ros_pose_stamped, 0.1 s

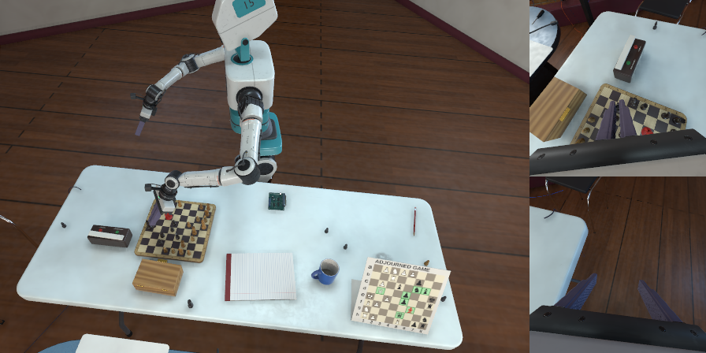R 618 -61 880, 46 -6 -88, -13 -99 0, 96. L 501 542 871, 49 17 -85, 32 -95 0, 9. Base. Camera 151 1390 2173, -10 -63 -77, -99 11 4
right_pose: {position: {x: 0.6177, y: -0.0611, z: 0.8798}, orientation: {x: 0.968, y: -0.063, z: 0.241, w: 0.017}}
right_gripper: {position: 0.0965}
left_pose: {position: {x: 0.5006, y: 0.5421, z: 0.8711}, orientation: {x: -0.950, y: -0.157, z: -0.267, w: 0.045}}
left_gripper: {position: 0.0085}
base: {forward: 0.0000, left: 0.0000, turn_left: 0.000}

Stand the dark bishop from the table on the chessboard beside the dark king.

right_pose: {position: {x: 0.6176, y: -0.0614, z: 0.8798}, orientation: {x: 0.968, y: -0.063, z: 0.241, w: 0.017}}
left_pose: {position: {x: 0.4997, y: 0.5423, z: 0.8621}, orientation: {x: -0.949, y: -0.158, z: -0.269, w: 0.045}}
left_gripper: {position: 0.0000}
